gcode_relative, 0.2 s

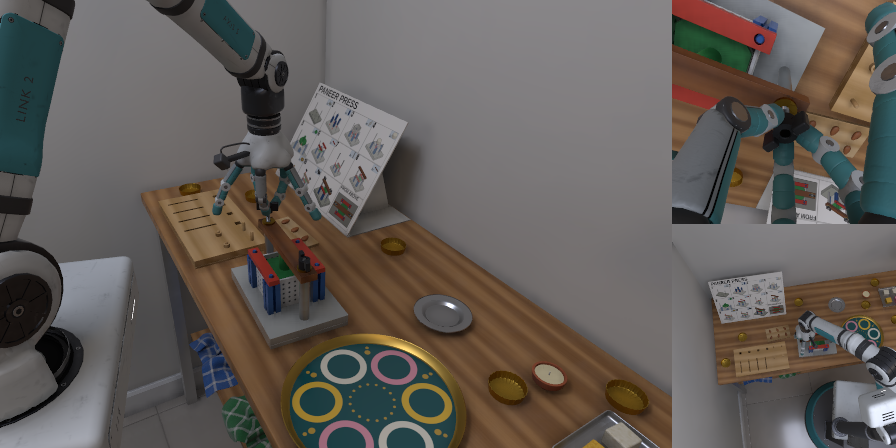R 388 397 990, 0 0 -100, 34 94 0, 15, tips 0 -14 146, 89 -29 145, 10 13 146, -10 13 146, -98 -32 142. Base. Camera 282 -432 1416, 25 84 -49, 96 -27 3

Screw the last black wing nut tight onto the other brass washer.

G91 G1 X0.0 Y-0.2 Z-3.6 A0.0 B0.0 C0.0 S0.2
M100 (ring) 1.3 0.4 -1.0
